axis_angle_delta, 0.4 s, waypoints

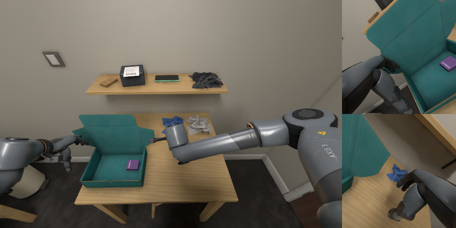R 532 0 915, 2 0 -100, 100 1 2, 62, tips 17 7 124, 27 86 125, 6 86 125, -16 86 121. L 422 391 973, 0 0 -100, -100 0 0, 96, tips 16 13 122, 29 -106 123, 6 -107 125, -18 -107 121. Base. Head 0 42. Camera 141 0 1461, 74 0 -67, 0 -100 0

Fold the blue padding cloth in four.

right position: -0.4 0.0 0.2; rotation: -0.01 -1.00 0.00 0.4; gripper: 6.2; thumb: 0.0 0.0 0.0; index: 0.0 0.0 0.0; middle: 0.0 0.0 0.0; ring: 0.0 0.0 0.0
left position: -0.4 0.0 0.2; rotation: 0.06 -1.00 -0.01 0.4; thumb: 0.0 0.0 0.0; index: 0.0 0.1 0.0; middle: 0.0 0.0 0.0; ring: 0.0 0.0 0.0
base: -0.2 0.0 0.1
head: -0.1 0.0
